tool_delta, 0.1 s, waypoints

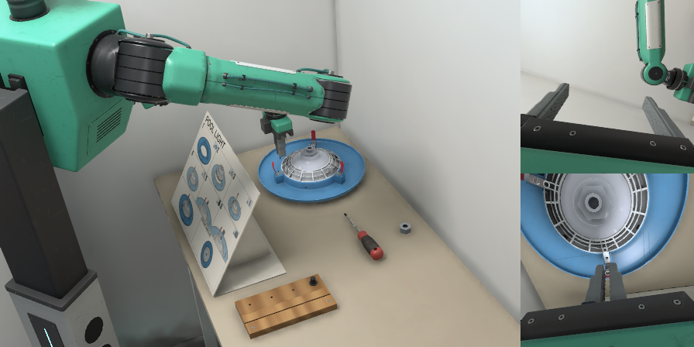R -56 1092 1644, 1 100 -1, 37 -1 -93, 7. L -298 796 1610, 95 -27 14, 27 96 2, 110. Base. Camera 1202, -6 58 81, 99 10 0

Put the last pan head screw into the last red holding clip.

R500500515501500500493 L501500500500501500500 B500500500
